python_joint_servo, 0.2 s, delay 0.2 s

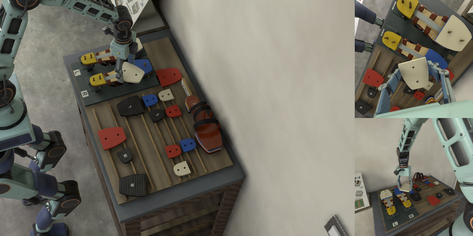R joints -25 27 -22 106 13 48 41, 497 63 149, 1 0 -100, 70 71 0, 84. Torso joints 335. Base. Camera 191 -1049 1612, 24 48 -84, 93 -37 5
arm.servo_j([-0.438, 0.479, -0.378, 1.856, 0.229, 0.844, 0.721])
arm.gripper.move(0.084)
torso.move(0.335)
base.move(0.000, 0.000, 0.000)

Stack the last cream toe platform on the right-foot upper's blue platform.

arm.servo_j([-0.334, 0.564, -0.209, 1.694, 0.149, 0.894, 0.204])
arm.gripper.move(0.080)
